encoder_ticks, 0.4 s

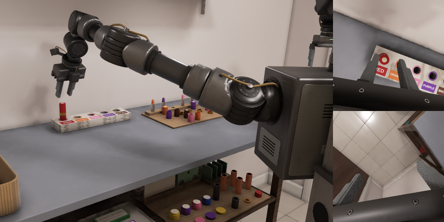R joints 141 16 -141 69 -84 55 122, 572 -311 263, 0 0 -100, 0 100 0, 110. L joints 127 60 -128 42 -77 9 -72, 538 771 137, 32 25 -91, 62 -79 0, 38. Torso joints 549. Base. Camera -761 623 460, 94 -18 -29, -17 -98 5
3649,2234,439,2828,1095,2678,3438,110,3495,2726,594,2528,1176,2145,1231,38,549,0,0,2048

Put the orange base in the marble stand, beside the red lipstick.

3649,2233,439,2827,1095,2678,3438,110,3562,2726,642,2740,1079,2078,1407,38,549,0,0,2048
